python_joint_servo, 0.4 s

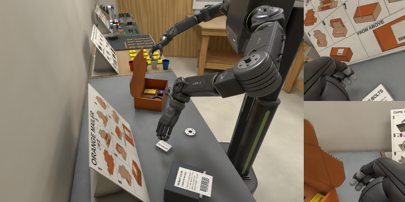R joints 36 70 -61 104 99 -20 22, 495 -226 974, -3 71 -71, 100 4 0, 33, tips 12 17 105, 18 62 105, 3 62 105, -11 63 102, -24 65 92. L joints 67 70 -107 116 28 -76 122, 422 372 890, -1 -1 -100, -60 -80 1, 55, tips 12 -5 104, 18 -73 105, 3 -74 105, -11 -74 103, -23 -76 91. Torso joints 824. Base. Camera 428 978 1463, 7 -82 -57, -100 -8 -1
right.servo_j([0.633, 1.225, -1.068, 1.821, 1.725, -0.347, 0.389])
right.gripper.move(0.033)
right.move_thumb(0.012, 0.017, 0.105)
right.move_index(0.018, 0.062, 0.105)
right.move_middle(0.003, 0.062, 0.105)
right.move_ring(-0.011, 0.063, 0.102)
right.move_little(-0.024, 0.065, 0.092)
left.servo_j([1.165, 1.215, -1.860, 2.018, 0.480, -1.330, 2.124])
left.gripper.move(0.055)
left.move_thumb(0.012, -0.005, 0.104)
left.move_index(0.018, -0.073, 0.105)
left.move_middle(0.003, -0.074, 0.105)
left.move_ring(-0.011, -0.074, 0.103)
left.move_little(-0.023, -0.076, 0.091)
torso.move(0.824)
base.move(0.000, 0.000, 0.000)

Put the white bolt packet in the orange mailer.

right.servo_j([0.633, 1.228, -1.068, 1.825, 1.724, -0.347, 0.392])
right.move_thumb(0.012, 0.016, 0.105)
left.servo_j([1.057, 1.075, -1.905, 1.801, 0.398, -1.216, 2.231])
left.move_middle(0.003, -0.073, 0.105)
left.move_little(-0.023, -0.076, 0.092)
torso.move(0.823)
